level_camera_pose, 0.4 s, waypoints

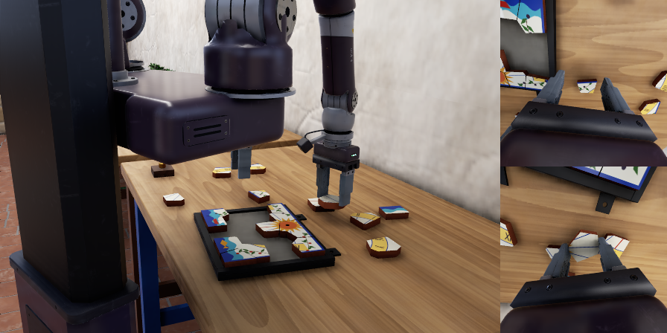R 193 374 1013, 1 100 1, -64 -1 76, 54. L -21 339 1102, -1 100 -1, -24 1 97, 69. Base. Camera 431, 0 29 96, 100 -1 0
R548594503501600501436499576054 L495585526499600499476501597069 B500500500

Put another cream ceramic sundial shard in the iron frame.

R534591485500600500400500505041 L507598532499600500479500598069
